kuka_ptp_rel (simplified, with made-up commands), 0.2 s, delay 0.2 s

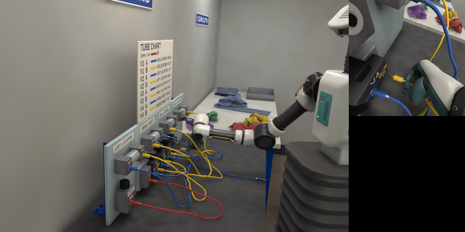R joints 25 25 68 -6 -83 110, 505 -527 884, 38 7 -92, -34 -92 -21, 0, tips 16 38 107, 19 52 109, 7 46 62, -10 43 56, -22 42 51. Torso joints 425. Base. Camera 596 1033 1510, -1 -96 -26, -100 0 3

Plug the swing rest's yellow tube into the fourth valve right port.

PTP_REL {A1 -0.04, A2 0.04, A3 0.13, A4 0.05, A5 -0.09, A6 0.00}
